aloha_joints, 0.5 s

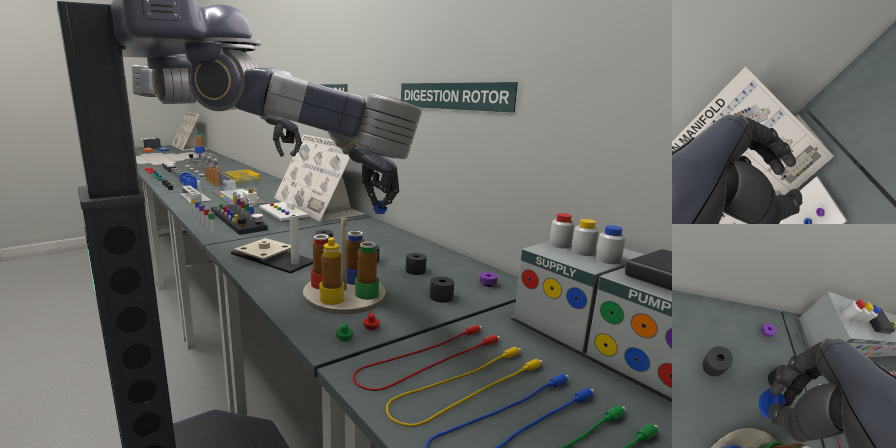R joints 43 75 -97 119 38 -106 110, 433 -185 987, 1 0 -100, 78 -63 1, 5, tips 15 38 124, 24 60 125, 6 57 125, -10 43 55, -22 42 51. L joints 91 91 -94 106 84 -49 9, 453 378 1032, 0 0 -100, -99 15 0, 23, tips 15 -28 124, 24 -66 125, 6 -66 125, -10 -40 66, -22 -39 60. Torso joints 636. Base. Camera -173 -1045 1245, 47 83 -29, 87 -50 -1
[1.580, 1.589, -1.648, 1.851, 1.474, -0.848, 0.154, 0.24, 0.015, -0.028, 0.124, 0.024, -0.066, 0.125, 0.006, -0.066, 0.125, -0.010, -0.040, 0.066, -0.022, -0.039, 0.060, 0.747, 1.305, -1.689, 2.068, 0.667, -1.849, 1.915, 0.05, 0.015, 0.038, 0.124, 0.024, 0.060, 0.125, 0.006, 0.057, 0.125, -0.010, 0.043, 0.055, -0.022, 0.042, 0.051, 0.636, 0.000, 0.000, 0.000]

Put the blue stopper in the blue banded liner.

[1.579, 1.590, -1.647, 1.851, 1.474, -0.849, 0.155, 0.24, 0.015, -0.028, 0.124, 0.024, -0.065, 0.125, 0.006, -0.066, 0.125, -0.010, -0.040, 0.066, -0.021, -0.039, 0.060, 0.705, 1.385, -1.930, 2.225, 0.692, -1.815, 2.218, 0.00, 0.016, 0.049, 0.121, 0.023, 0.054, 0.124, 0.006, 0.051, 0.123, -0.010, 0.043, 0.056, -0.021, 0.042, 0.051, 0.636, 0.000, 0.000, 0.000]
